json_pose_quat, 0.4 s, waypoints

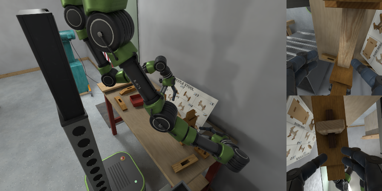R 446 -406 201, -6 96 -28, -100 -6 2, 27, tips 0 -22 145, 12 22 147, -12 22 147. L 426 -159 273, -24 -33 -91, 97 -5 -24, 66, tips 0 43 145, 12 -41 146, -12 -41 147. Base. Camera -103 -712 833, 43 70 -57, 84 -54 -2
{"right": {"position": [0.446, -0.406, 0.201], "rotation": [0.405, -0.577, 0.554, 0.443], "gripper": 0.027, "thumb": [0.000, -0.022, 0.145], "index": [0.012, 0.022, 0.147], "middle": [-0.012, 0.022, 0.147]}, "left": {"position": [0.426, -0.159, 0.273], "rotation": [0.033, 0.696, 0.687, -0.208], "gripper": 0.066, "thumb": [0.000, 0.043, 0.145], "index": [0.012, -0.041, 0.146], "middle": [-0.012, -0.041, 0.147]}, "base": [0.000, 0.000, 0.000]}

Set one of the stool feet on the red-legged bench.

{"right": {"position": [0.438, -0.407, 0.203], "rotation": [0.409, -0.574, 0.558, 0.440], "index": [0.012, 0.022, 0.146]}, "left": {"position": [0.418, -0.045, 0.342], "rotation": [0.243, 0.517, 0.787, -0.232], "gripper": 0.068, "index": [0.012, -0.042, 0.146], "middle": [-0.012, -0.042, 0.147]}}
